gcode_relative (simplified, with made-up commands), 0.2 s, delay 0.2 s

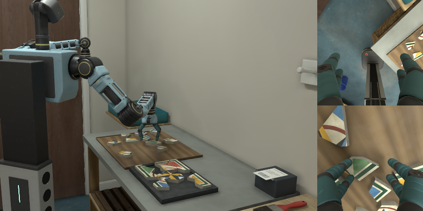R 399 -401 53, -1 0 -100, -29 96 0, 68, tips 18 -42 131, 19 42 131, -19 42 131, -19 -42 131. L 511 54 326, 0 0 -100, 0 -100 0, 112, tips 19 66 131, 19 -66 131, -19 -66 131, -19 66 131. Base. Camera -1296 -1051 636, 92 33 -22, 34 -94 2

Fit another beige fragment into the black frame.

T1 G91 G1 X15.5 Y9.8 Z-2.5 A-0.1 B0.1 C-7.2 S67.8
